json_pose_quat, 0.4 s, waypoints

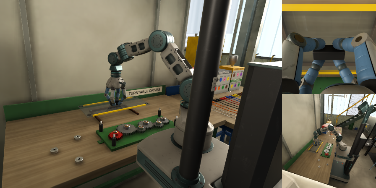R 591 54 78, 1 0 -100, 70 71 0, 27, tips 0 -23 156, 23 0 156, 0 23 156, -23 0 156. Base. Camera -290 505 443, 77 -56 -30, -57 -82 6
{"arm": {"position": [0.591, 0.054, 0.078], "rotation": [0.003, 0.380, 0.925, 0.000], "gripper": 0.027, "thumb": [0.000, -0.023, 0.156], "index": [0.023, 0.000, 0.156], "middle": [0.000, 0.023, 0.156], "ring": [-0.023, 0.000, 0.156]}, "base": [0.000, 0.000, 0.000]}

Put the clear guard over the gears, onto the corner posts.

{"arm": {"position": [0.521, 0.048, 0.106], "rotation": [0.003, 0.380, 0.925, -0.001], "gripper": 0.012, "thumb": [0.000, -0.006, 0.147], "index": [-0.004, 0.000, 0.141], "middle": [0.000, -0.004, 0.141], "ring": [0.003, 0.000, 0.142]}}
